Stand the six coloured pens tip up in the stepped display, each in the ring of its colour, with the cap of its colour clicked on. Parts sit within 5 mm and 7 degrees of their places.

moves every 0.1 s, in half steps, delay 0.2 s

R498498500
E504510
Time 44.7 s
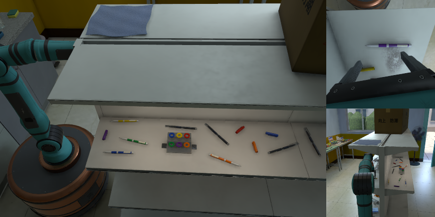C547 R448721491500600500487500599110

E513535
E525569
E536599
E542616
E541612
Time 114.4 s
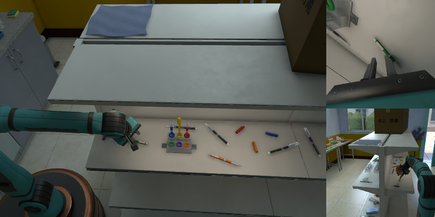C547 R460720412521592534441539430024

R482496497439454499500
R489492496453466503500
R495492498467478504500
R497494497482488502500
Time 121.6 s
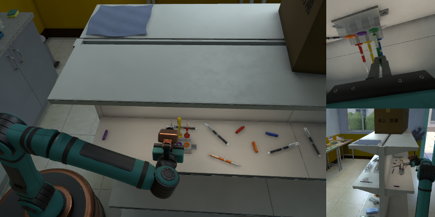C547 R501701400512520597401500512008

R498528500
hold
hold
R496498502
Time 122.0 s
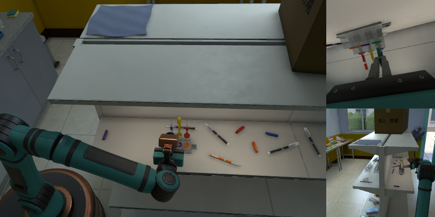C547 R501708400512520597401500512008

hold
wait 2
R498498500500500500509
hold
hold
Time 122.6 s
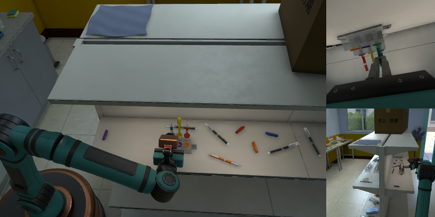C547 R501708400512520597401500512012

hold
R496496502
R496496497
R494492483
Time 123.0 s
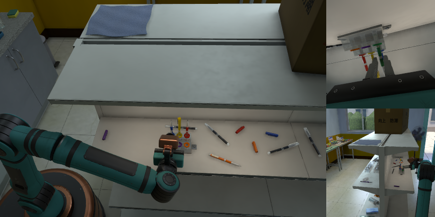C547 R501708400512520597401500512017

R488490467496500500500
R476488450494500501500
R454492451486496500511
R425496461476494501500
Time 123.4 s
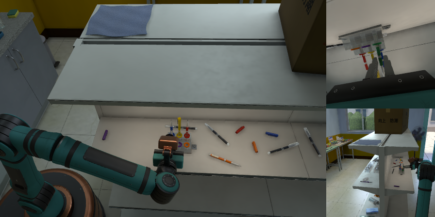C547 R500708397512520597401500512017

R393504484464488500500
R364512506452486501500
R344520529444482499500
R333526544440478498500
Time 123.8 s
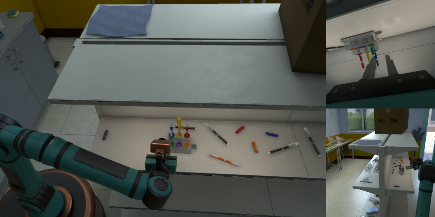C547 R489708392508533594400501508028

R330528552440476497500
R331528557442474495500
R333526559444474491500
R334524561447472489500
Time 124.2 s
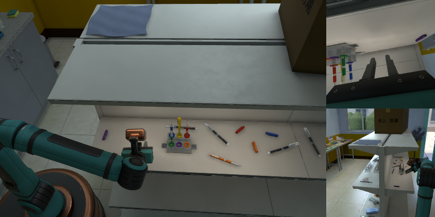C547 R463712398499560580400503496028

R335524563449468485500
R338522563452466483500
R340520564457464482500
R345516566461464481500
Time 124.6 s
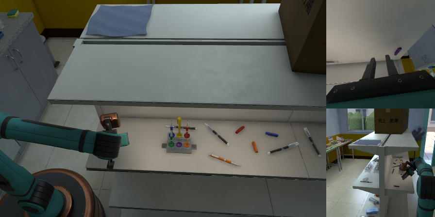C547 R437716408493581558402506480028

R354512565466464482500
R366508567472466484500
R377506566476468486500
R389500569482470487500
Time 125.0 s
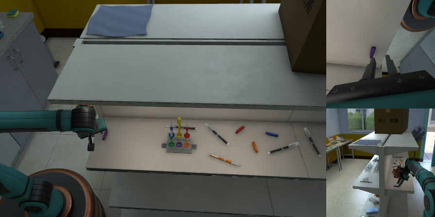C547 R413719419493592537409509460028

R398496572485470490500
R407492577487472490500
R418492585487474494500
R425492591488476496500
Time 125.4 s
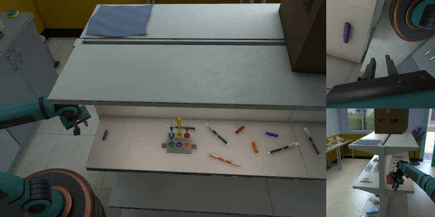C547 R396720430495597525418510444028

R434492598488476499500
R442494610486478501500
R449494621483482504500
R459498635478486509500
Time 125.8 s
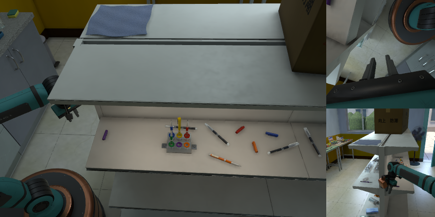C547 R384719444495598517427508433028

R471502650472492514500
R487506660467498521500
R504512663465504527500
R520514656466508531500
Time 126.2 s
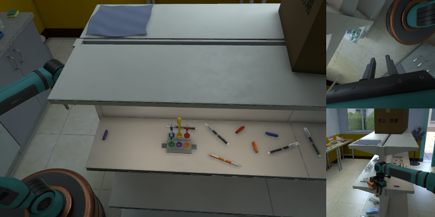C547 R378719464490599504432496427028

R532516642469510534500
R537514617475510532500
R534512585481508527500
R523506554487504518500
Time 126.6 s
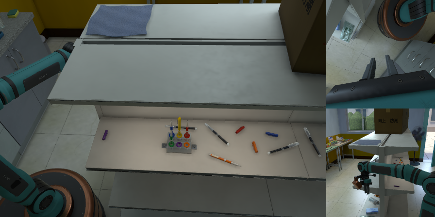C547 R381721488475596486432472432028

R512502525
hold
hold
hold
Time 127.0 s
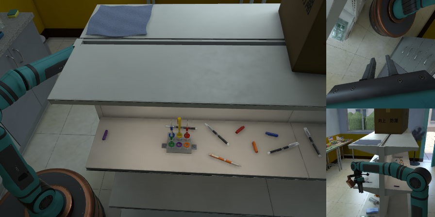C547 R385722498465591480434460436028

hold
hold
R500498494
R501498493
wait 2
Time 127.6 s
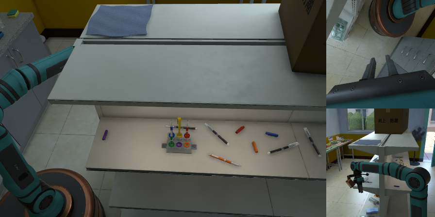C547 R385722497464591480434460436028

hold
hold
B500502499
B500505497
B501510494
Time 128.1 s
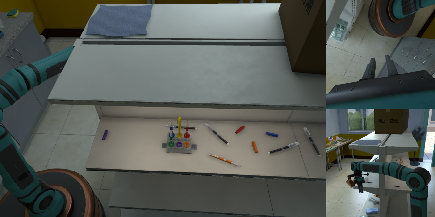C547 R385722497464591480434460436028

B501516492
B501521489
B502526486
B503530483
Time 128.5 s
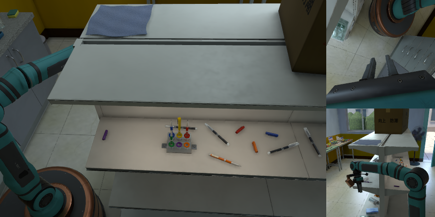C547 R386723501464591481432460438028

B503536481
B503540478
B503545476
B504548473
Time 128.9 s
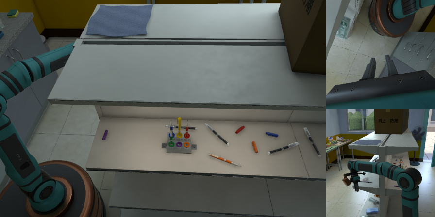C547 R390722510463591483429460442028

B505553471
B505557469
B505561467
B506563465
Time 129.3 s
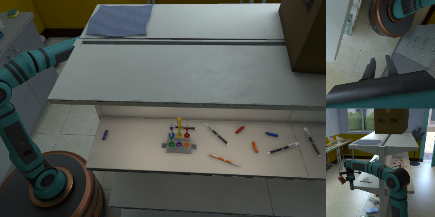C547 R396722524462591486425460447028

B506566464
B507569462
B507573461
B507575459
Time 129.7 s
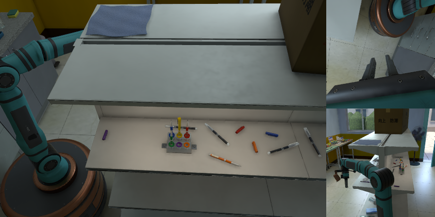C547 R404723541461591490420460455028

B507577458
B508578457
B508579457
B508580456
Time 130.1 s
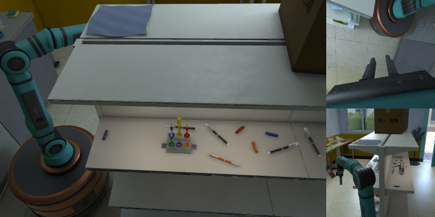C547 R417722559460591494415460465028

B508581456
B508581456
B508581456
B508581455
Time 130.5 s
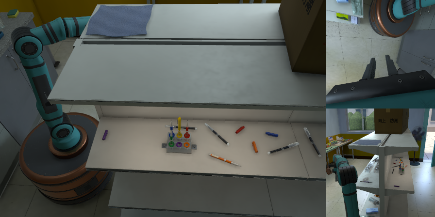C547 R432723577459591499412460476028

B508580456
B508579457
B508578458
B508576458
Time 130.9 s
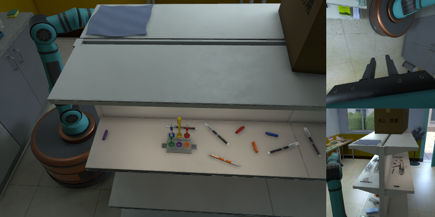C547 R450723592459591504409460487028

B507574459
B507572461
B507569462
B506566464
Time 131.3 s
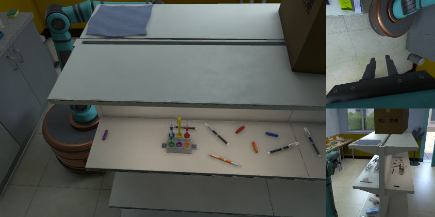C547 R467722604460591509408460497028

B506563465
B505560467
B505557469
B504553471
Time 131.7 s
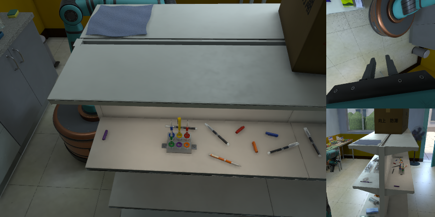C547 R484722613461591513408460506028

B504548474
B504544476
B503539479
B503535481
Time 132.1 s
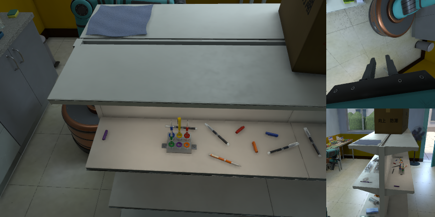C547 R498722620463591516409460514028

B502530483
B502525486
B501520489
B501515492
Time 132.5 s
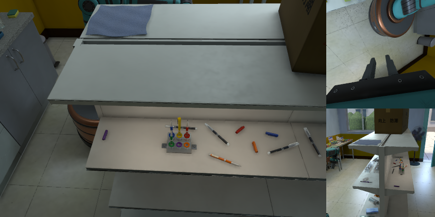C547 R506723622463591517410460518028

B501510494
B501505497
B503505497
B507511491
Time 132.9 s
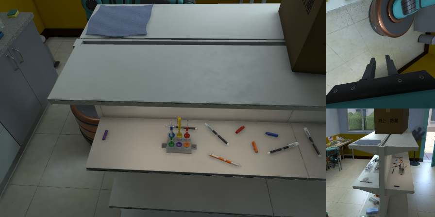C547 R509723623463591518410460519028

B515520483
B522530474
B529538468
B534545461
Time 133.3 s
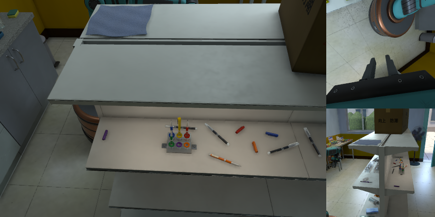C547 R517722620464591520411460523028

B538550456
B541554452
B544556450
B545557450
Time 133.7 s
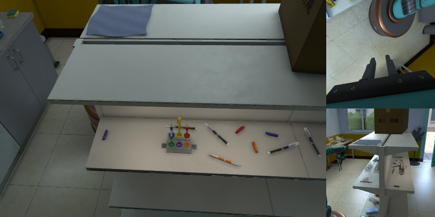C547 R540723608467591524414460533028

B544556450
B542554452
B539550456
B534545461
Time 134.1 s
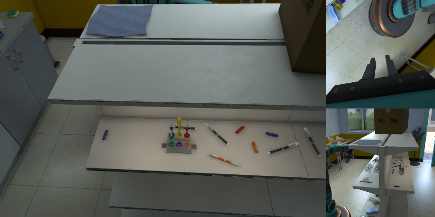C547 R565723590470591528420460545028

B528538467
B522531473
B516522481
B509512490
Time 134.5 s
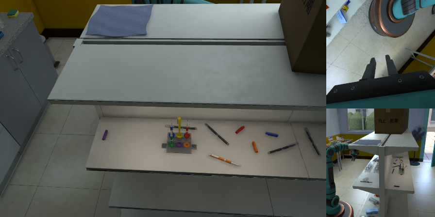C547 R581723577473591531425460552028

hold
hold
hold
hold
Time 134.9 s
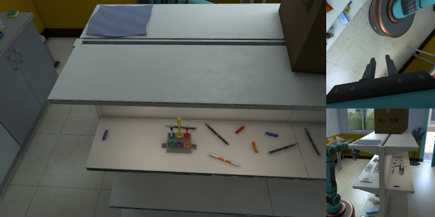C547 R584722574474591531425460554028

hold
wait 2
R506496491498500501500
R517496476497502502500
R536492447491504504500
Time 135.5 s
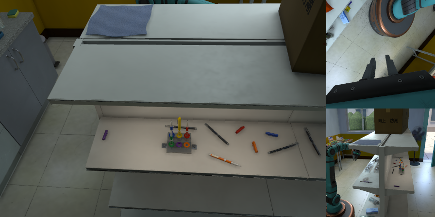C547 R584722574474591531425460554028

R556490420487508507500
R577486393483510507500
R590488375480512507500
R598488361478512508500
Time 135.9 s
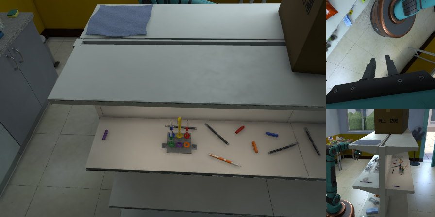C547 R590721565472592528428461557028

R600488359477512507500
R602486356476512506500
R602488355474514502500
R602488353473514502500
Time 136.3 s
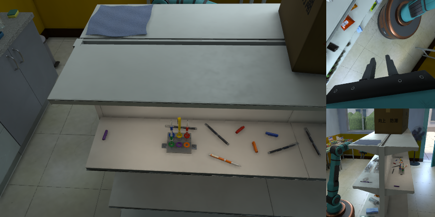C547 R606720544470593520434465566028

R599490352473514500500
R596492350473514498500
R597496349472516493500
R594498348472518491500
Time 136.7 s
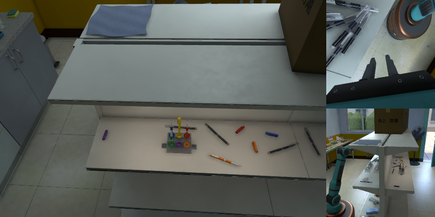C547 R622718521470595509440474575028

R589500347473518490500
R580494356475518487500
R567488369478516486500
R547482399483514485500
